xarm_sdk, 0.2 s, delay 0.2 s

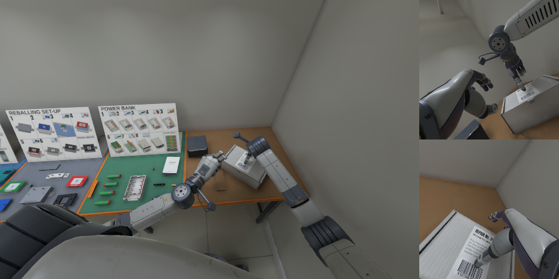R 629 -41 99, 6 10 -99, 94 -33 3, 96, tips 15 -13 123, 24 105 125, 6 106 125, -10 40 66, -22 39 60. L 487 90 160, 76 -26 -59, -56 20 -81, 39, tips 15 -20 125, 24 -74 125, 7 -75 125, -10 -40 66, -21 -39 60. Base. Camera 126 25 692, 66 22 -72, 31 -95 0
right.set_servo_cartesian([629.4, -41.4, 98.5, 178.5, -6.9, 70.9])
right.set_gripper_position(850)
right.move_thumb(15.1, -12.7, 122.8)
right.move_index(24.0, 104.6, 124.7)
right.move_middle(6.2, 106.0, 125.5)
right.move_ring(-10.0, 40.1, 65.8)
right.move_little(-21.7, 39.3, 60.0)
left.set_servo_cartesian([486.9, 89.7, 160.3, -126.2, 0.2, -109.3])
left.set_gripper_position(349)
left.move_thumb(14.6, -20.0, 124.7)
left.move_index(23.9, -74.3, 125.4)
left.move_middle(6.6, -74.6, 125.3)
left.move_ring(-9.9, -39.9, 65.8)
left.move_little(-21.0, -38.7, 59.9)
base.move(0.0, 0.0, 0.0)

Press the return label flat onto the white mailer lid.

right.set_servo_cartesian([683.2, -60.0, 88.1, 182.9, -7.0, 70.3])
right.move_thumb(15.3, -12.7, 123.7)
right.move_index(24.1, 105.8, 124.6)
right.move_middle(6.2, 106.1, 125.5)
right.move_ring(-10.0, 40.1, 65.7)
right.move_little(-21.5, 39.3, 60.1)
left.set_servo_cartesian([486.6, 90.2, 160.0, -126.2, 0.2, -109.2])
left.move_thumb(14.7, -19.8, 124.7)
left.move_index(23.9, -73.7, 125.4)
left.move_ring(-10.0, -40.1, 65.6)
left.move_little(-20.8, -39.1, 59.4)
